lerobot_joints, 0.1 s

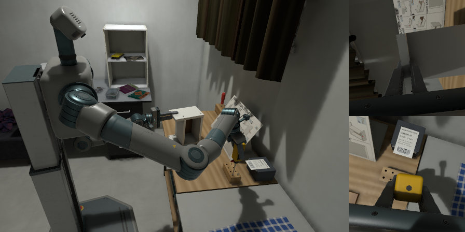R joints 65 36 -63 82 -127 82 -137, 786 -286 198, 38 -3 -93, -6 -100 0, 42. L joints -10 -7 -7 122 -17 -22 98, 612 167 217, 100 1 1, 1 0 -100, 16. Torso joints 757. Base. Camera 133 -974 909, 33 80 -50, 93 -36 4
{"right_j1.pos": 65.3, "right_j2.pos": 35.8, "right_j3.pos": -62.8, "right_j4.pos": 81.5, "right_j5.pos": -126.9, "right_j6.pos": 82.2, "right_j7.pos": -137.3, "right_grip.pos": 33, "left_j1.pos": -9.9, "left_j2.pos": -6.7, "left_j3.pos": -7.2, "left_j4.pos": 121.8, "left_j5.pos": -17.1, "left_j6.pos": -22.2, "left_j7.pos": 98.1, "left_grip.pos": 12, "t1.pos": 756.6, "forward.pos": 0.0, "left.pos": 0.0, "turn_left.pos": 0.0}

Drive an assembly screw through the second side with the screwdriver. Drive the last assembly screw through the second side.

{"right_j1.pos": 68.1, "right_j2.pos": 36.2, "right_j3.pos": -62.2, "right_j4.pos": 82.7, "right_j5.pos": -125.1, "right_j6.pos": 85.3, "right_j7.pos": -137.2, "right_grip.pos": 25, "left_j1.pos": -10.0, "left_j2.pos": -6.6, "left_j3.pos": -7.2, "left_j4.pos": 122.0, "left_j5.pos": -16.8, "left_j6.pos": -22.4, "left_j7.pos": 98.3, "left_grip.pos": 0, "t1.pos": 756.6, "forward.pos": 0.0, "left.pos": 0.0, "turn_left.pos": 0.0}
